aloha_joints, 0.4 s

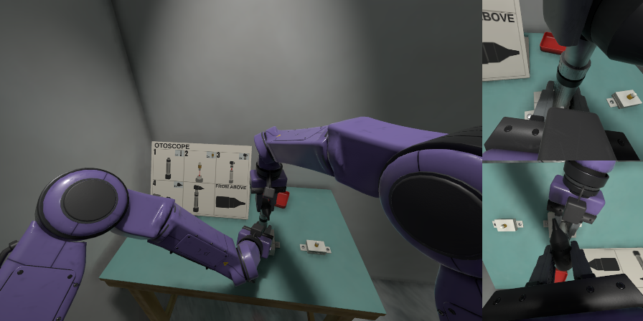R joints 150 -13 14 84 164 75 172, 535 -84 195, 0 0 -100, -4 100 0, 29. L joints 120 -2 44 108 -142 -59 149, 542 -87 78, 81 -38 -46, -42 -91 0, 30. Torso joints 677. Camera 139 -2 614, 84 -2 -54, -2 -100 0
[2.097, -0.033, 0.768, 1.892, -2.476, -1.036, 2.603, 0.32, 2.624, -0.226, 0.236, 1.467, 2.857, 1.317, 3.008, 0.31, 0.677]

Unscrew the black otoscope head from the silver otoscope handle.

[2.094, -0.036, 0.767, 1.890, -2.474, -1.037, 2.604, 0.21, 2.569, -0.058, 0.405, 1.473, 2.584, 1.314, 2.621, 0.20, 0.678]
